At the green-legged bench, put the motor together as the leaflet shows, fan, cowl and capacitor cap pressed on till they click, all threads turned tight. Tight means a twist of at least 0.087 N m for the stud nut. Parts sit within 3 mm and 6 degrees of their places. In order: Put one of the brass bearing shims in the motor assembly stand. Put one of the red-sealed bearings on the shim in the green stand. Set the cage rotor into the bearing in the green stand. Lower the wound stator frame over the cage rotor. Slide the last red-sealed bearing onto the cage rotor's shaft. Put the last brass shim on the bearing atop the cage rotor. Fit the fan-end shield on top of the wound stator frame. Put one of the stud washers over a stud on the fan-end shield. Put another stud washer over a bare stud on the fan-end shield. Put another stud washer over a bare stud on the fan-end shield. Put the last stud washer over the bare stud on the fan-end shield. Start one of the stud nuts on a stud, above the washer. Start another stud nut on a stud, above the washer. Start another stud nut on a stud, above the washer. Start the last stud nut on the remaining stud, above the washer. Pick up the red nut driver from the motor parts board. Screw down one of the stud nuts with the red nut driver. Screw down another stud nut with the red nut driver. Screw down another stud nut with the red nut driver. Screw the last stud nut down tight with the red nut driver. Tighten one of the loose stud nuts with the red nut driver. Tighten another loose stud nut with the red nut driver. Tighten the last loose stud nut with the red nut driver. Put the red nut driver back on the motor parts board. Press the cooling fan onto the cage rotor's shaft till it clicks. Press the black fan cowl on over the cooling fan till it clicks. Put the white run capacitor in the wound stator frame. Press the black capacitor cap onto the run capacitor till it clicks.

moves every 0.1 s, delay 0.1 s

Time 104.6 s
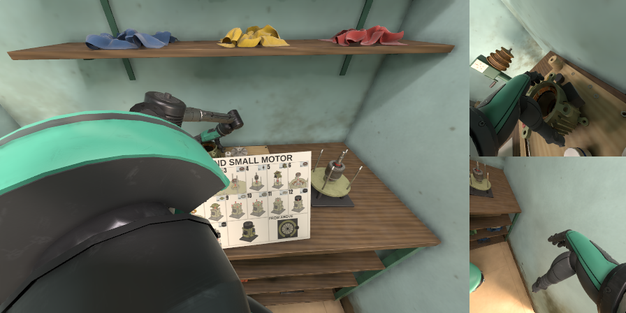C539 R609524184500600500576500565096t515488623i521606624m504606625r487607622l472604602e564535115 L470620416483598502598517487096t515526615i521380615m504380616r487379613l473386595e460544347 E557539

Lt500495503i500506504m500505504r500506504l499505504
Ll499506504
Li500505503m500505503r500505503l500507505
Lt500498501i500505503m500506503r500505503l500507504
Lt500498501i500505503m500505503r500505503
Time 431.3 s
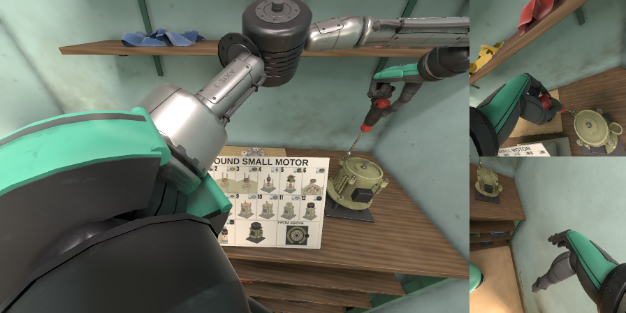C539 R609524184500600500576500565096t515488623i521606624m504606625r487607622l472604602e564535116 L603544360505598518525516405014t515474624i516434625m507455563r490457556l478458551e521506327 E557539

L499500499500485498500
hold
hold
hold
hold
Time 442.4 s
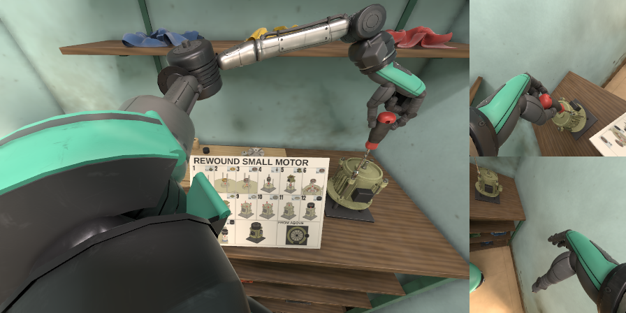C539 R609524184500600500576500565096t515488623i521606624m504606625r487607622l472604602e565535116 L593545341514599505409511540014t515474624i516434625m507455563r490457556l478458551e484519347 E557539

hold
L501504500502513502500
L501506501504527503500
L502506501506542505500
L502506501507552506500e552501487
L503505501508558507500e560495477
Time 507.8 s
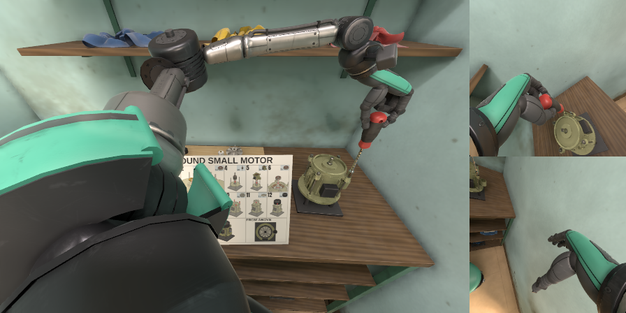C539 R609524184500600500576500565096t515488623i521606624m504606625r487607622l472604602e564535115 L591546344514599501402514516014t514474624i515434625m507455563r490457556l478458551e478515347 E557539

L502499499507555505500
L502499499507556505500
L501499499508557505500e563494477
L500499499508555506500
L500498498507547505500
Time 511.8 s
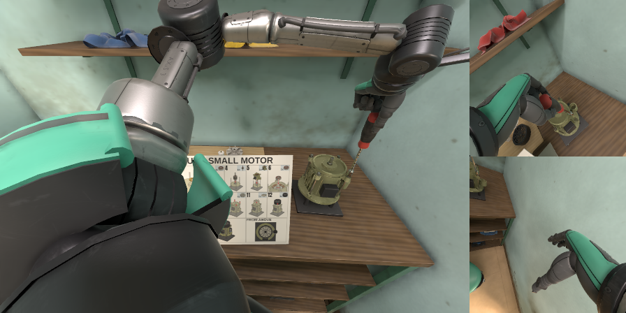C539 R609524184500600500576500565096t515488623i521606624m504606625r487607622l472604602e565535116 L591546344523597505454515413014t514474624i515434625m507455563r490457556l478458551e486502342 E557539

L502503501507552504500
L502503501506548504500
L501503501505546504500
L502503501505546504500t506463484
L502503501506546504500
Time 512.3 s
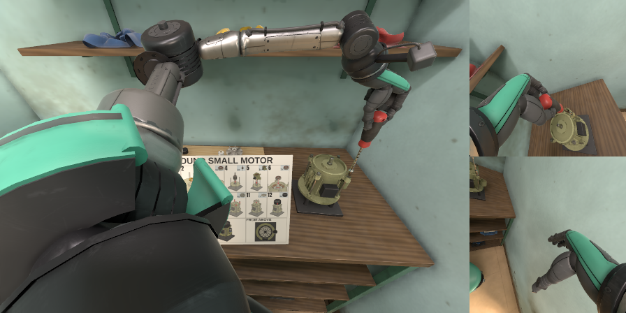C539 R609524184500600500576500565096t515488623i521606624m504606625r487607622l472604602e564535116 L591546344517598501405517475014t514474624i515434625m507455563r490457556l478458551e475512346 E557539

L502503500506549505500
L501503500506552506500
L502503500507555506500e549504493
L502502500507557505500
L502501499507557506500
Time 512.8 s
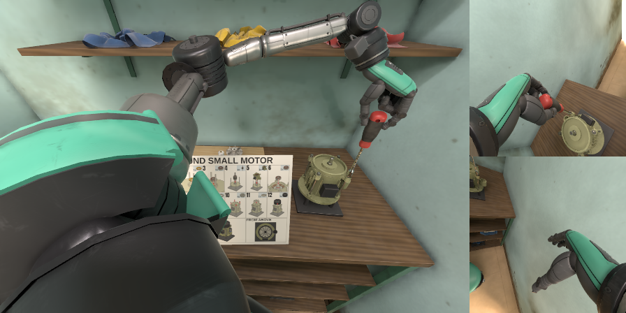C539 R609524184500600500576500565096t515488623i521606624m504606625r487607622l472604602e564535115 L591546344510599502418507557014t516474624i515434625m507455563r490457556l478458551e490517346 E557539

L501501499507556506500e567496470
L501499498506548505500
L500499498505537504500
L499498498503520503500
L498495499501503502500
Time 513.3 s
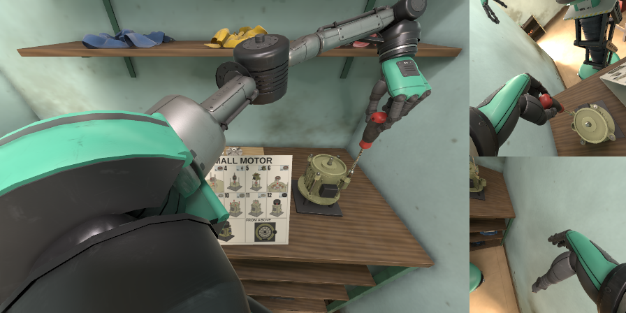C539 R609524184500600500576500565096t515488623i521606624m504606625r487607622l472604602e564535115 L591547344507599508499492600014t516474624i515434625m507455563r490457556l478458551e518516333 E557539

L498494500499485500500
L498495501496472498500e466499522
L498497501494457496500e447500531
L498499501492445495500t503462483
L498499500491439494500e430504527
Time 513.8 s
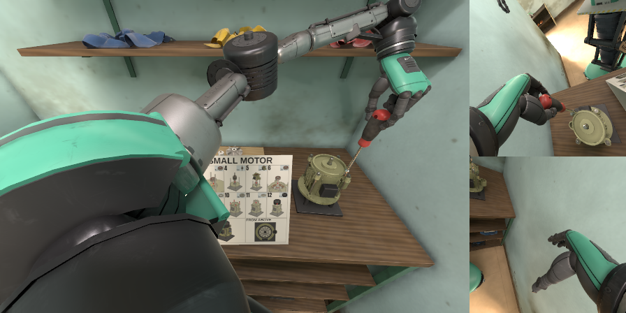C539 R609524184500600500576500565096t515488623i521606624m504606625r487607622l472604602e564535115 L591545344506600507479494598014t516474624i515434625m507455563r490457556l478458551e509515339 E557539

L498499499491438493500
L499499498491442493500e443494508
L499499498492447493500e456486501
L499499499492451494500
L499499499493453495500e478483495
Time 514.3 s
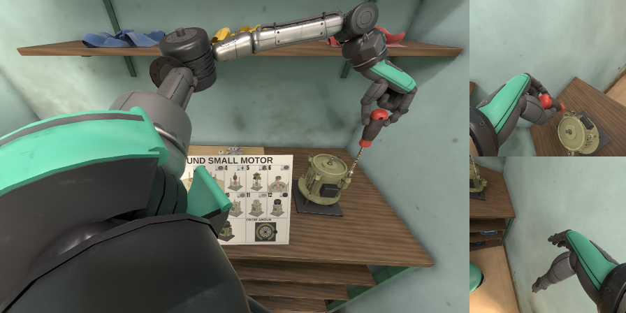C539 R609524184500600500576500565096t515488623i521606624m504606625r487607622l472604602e564535115 L591545344512599500404511525014t515474624i515434625m507455563r490457556l478458551e480513346 E557539

L500500499493453495500
L500499499494452495500e500487495
L499499500494450495500
L500499500494447495500
L500499500493443495500
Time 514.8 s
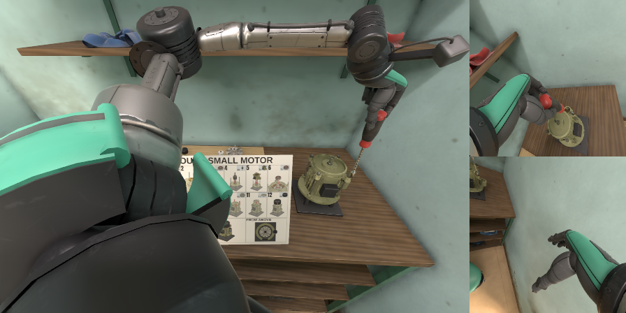C539 R609524184500600500576500565096t515488623i521606624m504606625r487607622l472604602e564535115 L590545343520598501419517444014t515474624i515434625m507455563r490457556l478458551e476506344 E557539

L500499500492439495500e547475482
L500499500492437495500
L500498499493440496500e554483475
L500499498494450497500
L500500499495463498500
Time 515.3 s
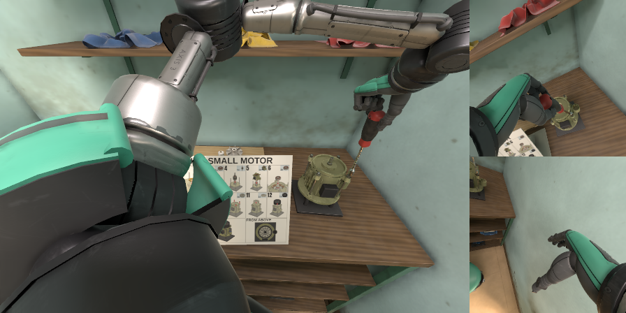C539 R609524184500600500576500565096t515488623i521606624m504606625r487607622l472604602e564535115 L590545344525596510508508401014t515474624i515434625m507455563r490457556l478458551e498497335 E557539

L499500499497480499500
L499500500
hold
hold
L499502500502512502500e490498503
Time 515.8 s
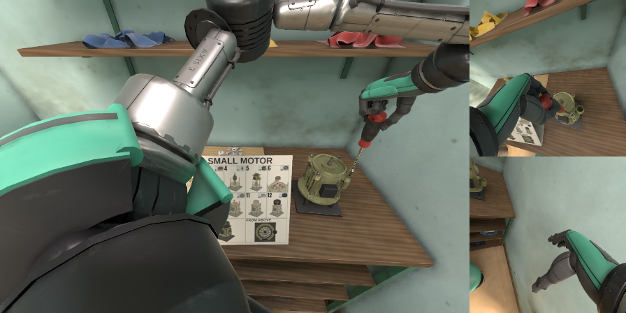C539 R609524184500600500576500565096t515488623i521606624m504606625r487607622l472604602e564535115 L590545343523596513541502409014t515474624i515434625m507455563r490457556l478458551e507497331 E557539

L500505500504526503500
L499505500505541504500
L499503501506550504500e455508521
L499502501507555504500
L499501500508557504500
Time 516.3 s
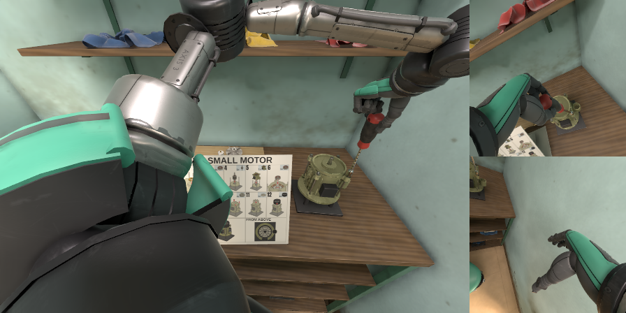C539 R609524184500600500576500565096t515488623i521606624m504606625r487607622l472604602e564535116 L590546344523597509501509400014t515474624i515434625m507455563r490457556l478458551e494498337 E557539

L500500500508557505500e456523517
L501500500508556505500
L502500500507553504500
L501500500506549503500e486517506
L501500500505546504500
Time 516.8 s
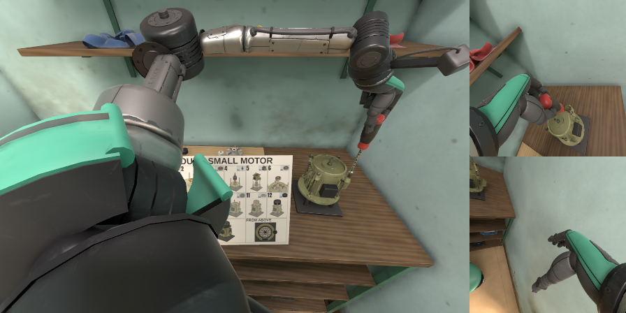C539 R609524184500600500576500565096t515488623i521606624m504606625r487607622l472604602e564535115 L591547344519598502414518453014t515474624i515434625m507455563r490457556l478458551e476508345 E557539

L501499500505545504500e508519506
L502499500505546504500e520525507
L501499501506549504500
L501499500506552505500
L501499499507555505500
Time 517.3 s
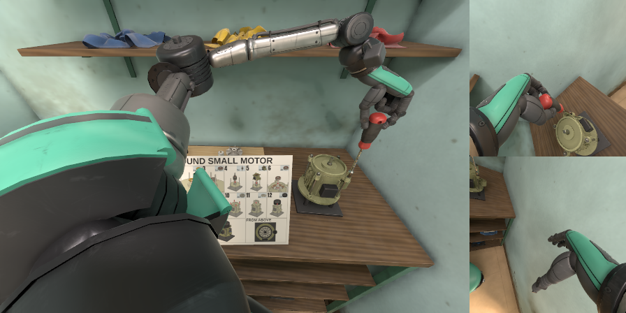C539 R609524184500600500576500565096t515488623i521606624m504606625r487607622l472604602e564535115 L591547344512599501406511532014t515474624i515434625m507455563r490457556l478458551e481518347 E557539

L501499499507556505500
L501499499508557505500e564495478
L501499499508555506500
L500499498508547505500
L500499498506537504500
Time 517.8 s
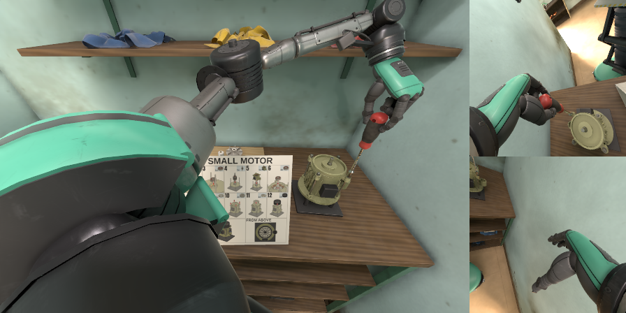C539 R609524184500600500576500565096t515488623i521606624m504606625r487607622l472604602e564535115 L591547344507600505473497596014t515474624i515434625m507455563r490457556l478458551e509518339 E557539

L499497499
L499495500501503502500
L498495501500493501500
L499497501499490500500
L499498500499489499500e486498510
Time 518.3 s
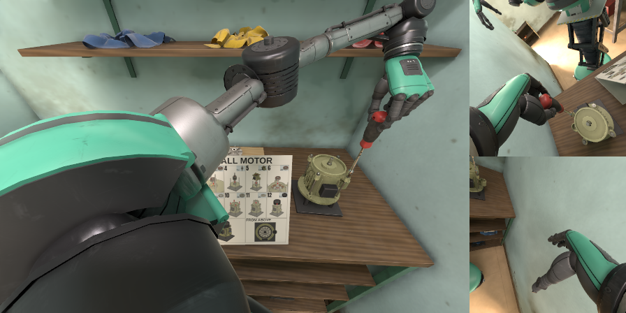C539 R609524184500600500576500565096t515488623i521606624m504606625r487607622l472604602e564535115 L591546343506600508502492600014t515474624i515434625m507455563r490457556l478458551e520516332 E557539

L500498500498488499500
L500497500498488499500
L500497500498486498500
L499499501497471497500
L498500501494452496500e442503527
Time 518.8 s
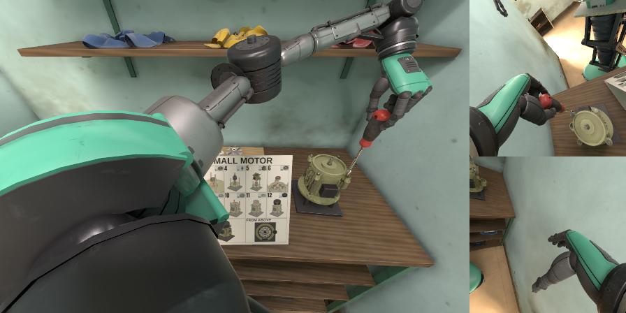C539 R609524184500600500576500565096t515488623i521606624m504606625r487607622l472604602e564535115 L591545343506600506481495598014t515474624i515434625m507455563r490457556l478458551e513516337 E557539

L497500501491440494500
L497499501490438493500
L498498500491442493500e445499510
L499499499492447494500
L500500498493450494500
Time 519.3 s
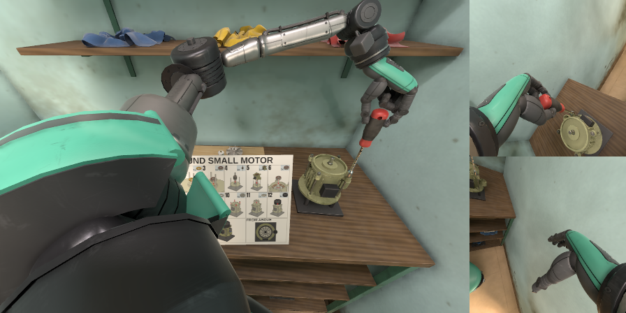C539 R609524184500600500576500565096t515488623i521606624m504606625r487607622l472604602e565535115 L591545344510600501414508550014t515474624i515434625m507455563r490457556l478458551e485517347 E557539

L500500499494451495500e479488497
L499499500494451495500
L499499500493450495500
L499499500493449495500
L500499500493446495500e526479492
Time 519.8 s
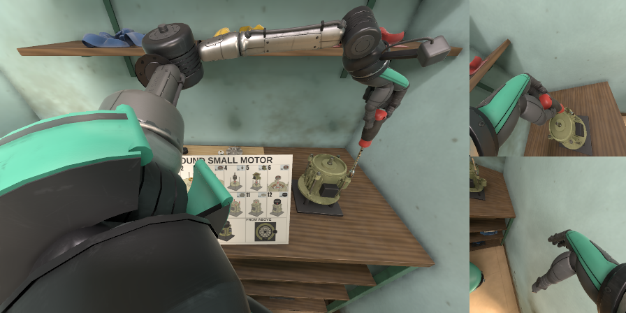C539 R609524184500600500576500565096t515488623i521606624m504606625r487607622l472604602e564535115 L590545344519598500412517457014t515474624i515434625m507455563r490457556l478458551e475512346 E557539

L500499500493442496500
L500499500493438496500e548475483
L500499500492437496500e555476476
L501499500493441496500
L500499499494452497500e544490478
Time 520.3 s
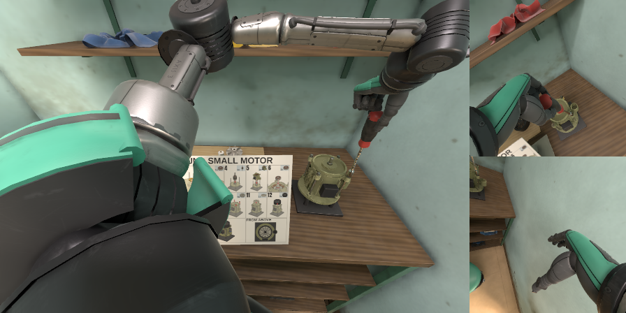C539 R609524184500600500576500565096t515488623i521606624m504606625r487607622l472604602e564535115 L590545344525597507492510401014t515474624i515434625m507455563r490457556l478458551e494501339 E557539

L499499499496467498500
L499498500498483499500
hold
hold
hold
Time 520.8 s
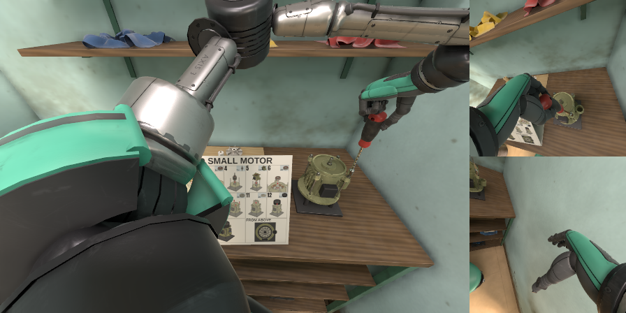C539 R609524184500600500576500565096t515488623i521606624m504606625r487607622l472604602e564535115 L590545343524596513541502409014t515474624i515434625m507455563r490457556l478458551e507499333 E557539

L500502500502513502500
L500505500504526503500
L499506501506541503500e464504517
L499503501507550504500e455507519
L498502500508555505500
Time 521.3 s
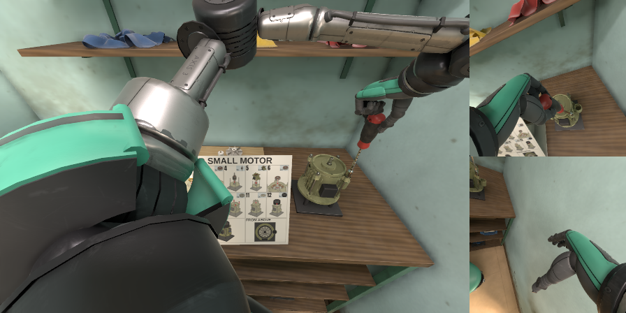C539 R609525184500600500576500565096t515488623i521606624m504606625r487607622l472604602e564535116 L591546344524597510510508401014t515474624i515434625m507455563r490457556l478458551e499500337 E557539

L499501500508556505500
L501500500507557505500e455521515
L502500500507556505500
L501500500507553504500
L501500500506550503500
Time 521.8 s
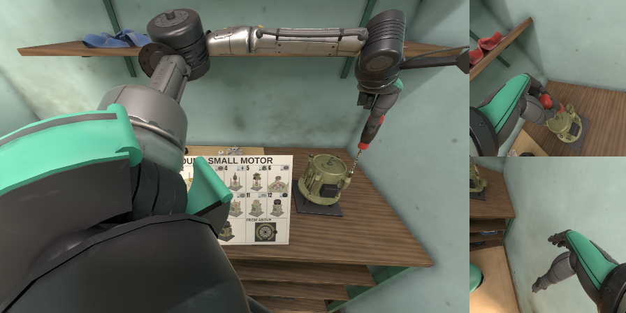C539 R609524184500600500576500565096t515488623i521606624m504606625r487607622l472604602e564535115 L591547343520598502423517438014t515474624i515434625m507455563r490457556l478458551e478509345 E557539

L501500500505548503500
L501499501505546504500
L501499501506546504500
L501499500506549504500
L501499499506553505500
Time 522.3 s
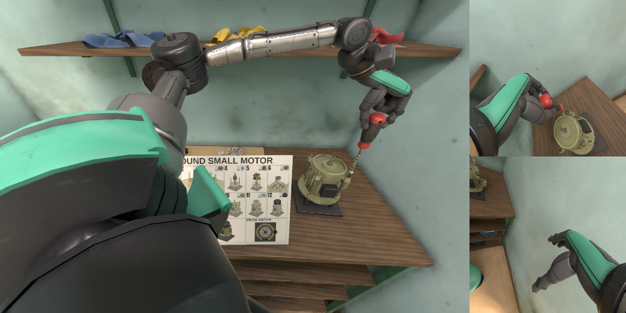C539 R609524184500600500576500565096t515488623i521606624m504606625r487607622l472604602e564535115 L591547344514599500402514517014t515474624i515434625m507455563r490457556l478458551e478516347 E557539

L501499499507555505500e551501492
L502499499508556505500
L501499499508556505500
L501499498508555506500
L500499498507547505500
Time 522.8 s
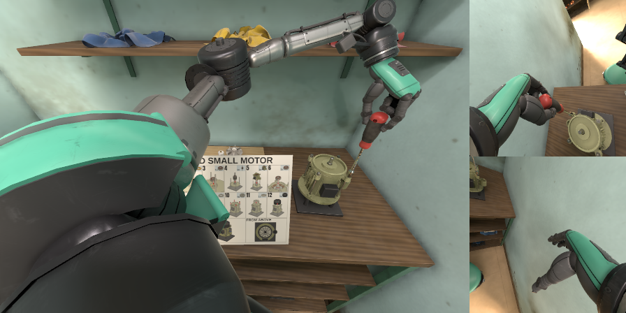C539 R609524184500600500576500565096t515488623i521606624m504606625r487607622l472604602e564535115 L591547344508600503448501586014t515474624i515434625m507455563r490457556l478458551e503518342 E557539

L500498498506536504500
L499497499503517503500
L499495500501500502500e505495494
L498495501498484500500e483494510
L498495501496471498500e465498523
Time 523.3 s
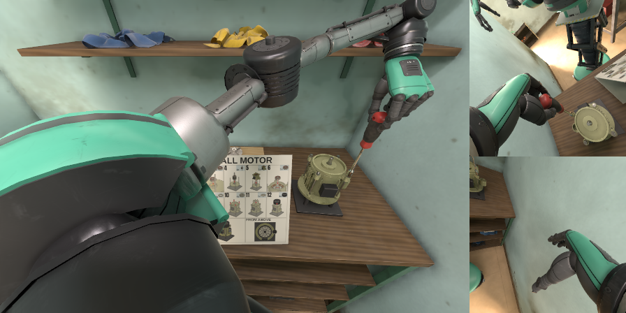C539 R609524184500600500576500565096t515488623i521606624m504606625r487607622l472604602e564535116 L591547343506600508505492600014t515474624i515434625m507455563r490457556l478458551e520516332 E557539

L498497502494456496500e446503532
L498498502492444495500
L498500501491438494500
L498498499491437493500e432501518
L498498498492442493500e443492508
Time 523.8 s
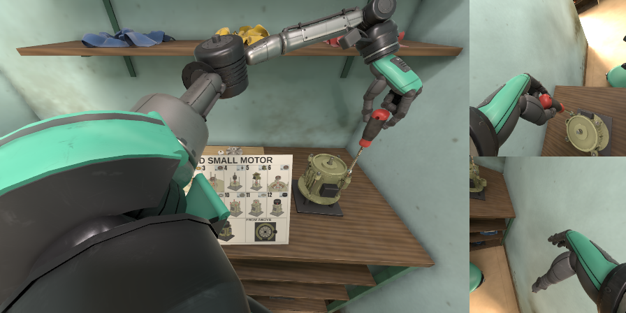C539 R609524184500600500576500565096t515488623i521606624m504606625r487607622l472604602e564535115 L591545344507600502433503574014t515474624i515434625m507455563r490457556l478458551e495517344 E557539

L499498498492448494500e456484500
L499500499493452494500
L500500499493453495500
L499499500493453495500
L499499500494452495500e500480493
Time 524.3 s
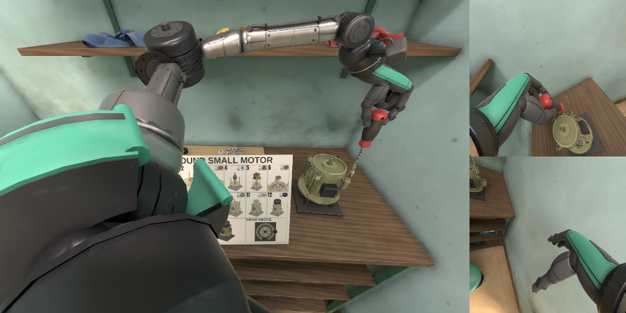C539 R609524184500600500576500565096t515488623i521606624m504606625r487607622l472604602e564535116 L591545344515599499401515499014t515474624i515434625m507455563r490457556l478458551e475511346 E557539

L499499500494451495500e510474490
L500499499494449495500
L500499500493444496500
L500499500493439496500e547474480
L500499500493437495500
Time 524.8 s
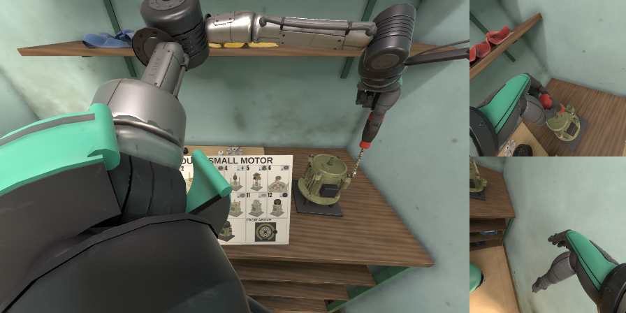C539 R609524184500600500576500565096t515488623i521606624m504606625r487607622l472604602e564535115 L591545344523597503447515417014t515474624i515434625m507455563r490457556l478458551e482501341 E557539

L500499500493440495500e554483474
L500499499494450497500
L500498499496463498500
L499500499498480499500
L499499499499493500500
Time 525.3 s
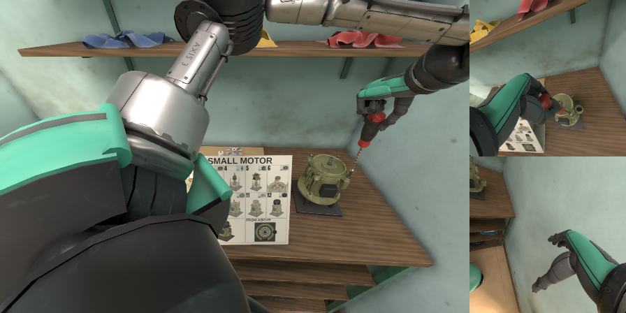C539 R609524184500600500576500565096t515488623i521606624m504606625r487607622l472604602e564535115 L590545344524596512530505405014t514474624i515434625m507455563r490457556l478458551e505494331 E557539

L499499500
hold
L500501500501504500500
L500503500502515501500
L500505501503528502500e475500512
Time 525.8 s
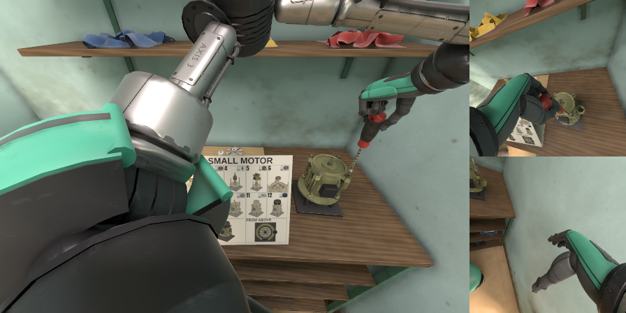C539 R609524184500600500576500565096t515488623i521606624m504606625r487607622l472604602e564535115 L590545343523596514539503408014t514474624i515434625m507455563r490457556l478458551e506495330 E557539

L499504502505542503500e462503517
L499503501507551504500e454509521
L499504500508556505500
L500501500508556505500e453521520
L501501500507555505500
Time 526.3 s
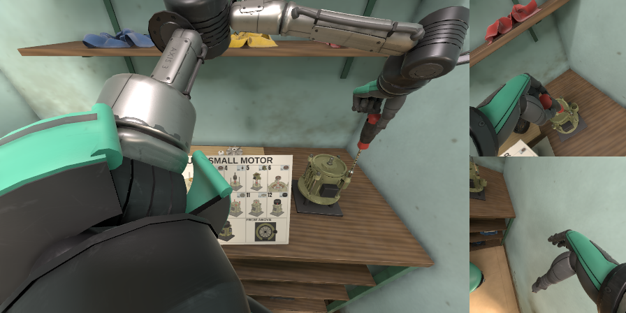C539 R609524184500600500576500565096t515488623i521606624m504606625r487607622l472604602e564535115 L591547344524597506468514406014t514474624i515434625m507455563r490457556l478458551e488498339 E557539

L502500500507554504500
L501500500506550504500e478520509
L501500501506546503500
L501500500505545503500
L501500500505545504500e509524508
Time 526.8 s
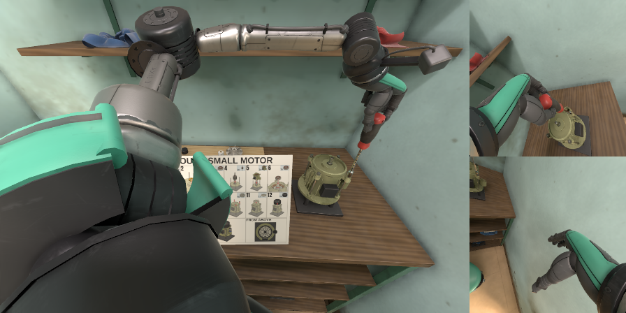C539 R609524184500600500576500565096t515488623i521606624m504606625r487607622l472604602e564535115 L591547344519598501409517461014t514474624i515434625m507455563r490457556l478458551e474508344 E557539

L501499500506546504500e520528508
L502499501506550505500
L501499500506554505500
L501499499507556505500
L501499499508557505500
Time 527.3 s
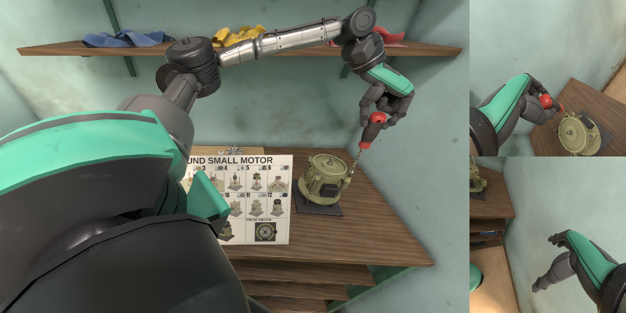C539 R609524184500600500576500565096t515488623i521606624m504606625r487607622l472604602e564535115 L591547344510599500414509550014t514474624i515434625m507455563r490457556l478458551e486518347 E557539

L501499498508557506500
L501499498508555506500e566491467
L501499498507546505500
L500498499506535504500
L499497499
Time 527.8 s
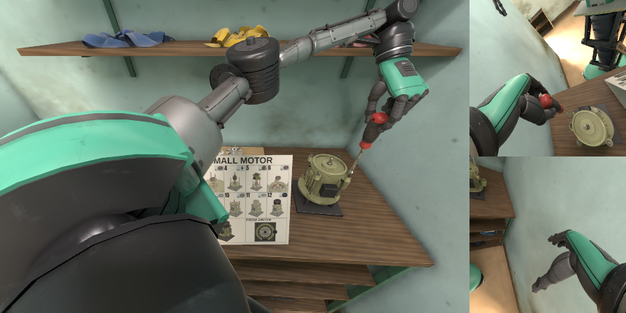C539 R609524184500600500576500565096t515488623i521606624m504606625r487607622l472604602e564535115 L591547343506600506490494599014t514474624i515434625m507455563r490457556l478458551e516517335 E557539

L499496500501501501500
L498495501499484499500
L498495502497470498500
L498496502494455496500e447504533
L499498501492444495500e434505533
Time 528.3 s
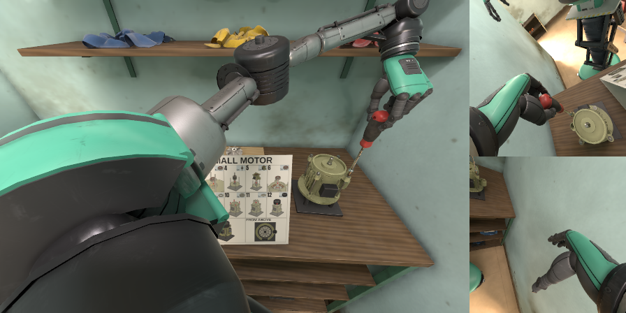C539 R609524184500600500576500565096t515488623i521606624m504606625r487607622l472604602e564535115 L591546343505600507485494599014t514474624i515434625m507455563r490457556l478458551e515516336 E557539

L498500500491438494500
L498500499491438493500
L498500499491442493500e443500510
L499500499492446494500
L499500499492449494500
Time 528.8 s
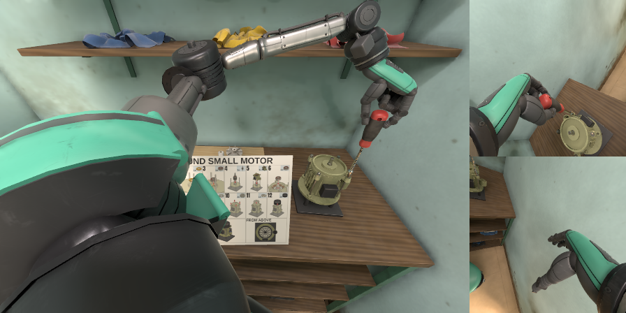C539 R609524184500600500576500565096t515488623i521606624m504606625r487607622l472604602e564535115 L591545344511599500409510540014t514474624i515434625m507455563r490457556l478458551e485518347 E557539

L500500499493451495500e479490498
L499500500493452495500
L499500500494451495500e502483495
L499500500493449495500e513478493
L500500500493446496500
